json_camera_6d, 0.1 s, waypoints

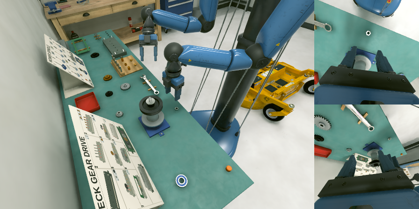R -46 -254 843, 1 97 24, 99 2 -11, 64. L 77 -51 748, 6 66 75, 62 56 -55, 56. Base. Camera 673, -7 -66 -75
{"right": {"position": [-0.046, -0.254, 0.843], "rotation": [0.108, -0.238, 0.965, 0.994, 0.017, -0.107], "gripper": 0.064}, "left": {"position": [0.077, -0.051, 0.748], "rotation": [0.780, -0.499, 0.377, 0.622, 0.560, -0.546], "gripper": 0.056}, "base": [0.000, 0.000, 0.000]}

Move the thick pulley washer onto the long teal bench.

{"right": {"position": [-0.046, -0.254, 0.843], "rotation": [0.117, -0.242, 0.963, 0.993, 0.024, -0.115], "gripper": 0.064}, "left": {"position": [0.055, -0.056, 0.720], "rotation": [0.860, -0.421, 0.290, 0.506, 0.620, -0.600], "gripper": 0.057}, "base": [0.000, 0.000, 0.001]}
